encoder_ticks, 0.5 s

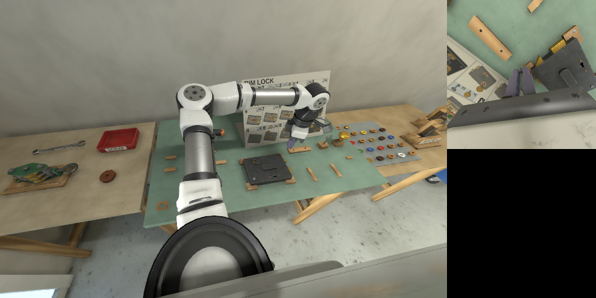R joints -6 103 92 99 78 85 26, 613 -363 78, 1 -1 -100, -88 48 -1, 8. Torso joints 612. Base. Head -10 50. Camera 246 -13 549, 63 -11 -77, -17 -99 0
1983,3218,3099,3175,2937,3016,2344,8,612,0,0,2048,1935,2616

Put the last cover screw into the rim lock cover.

1838,3269,3095,3318,2894,2976,1868,0,612,0,0,2048,1935,2616
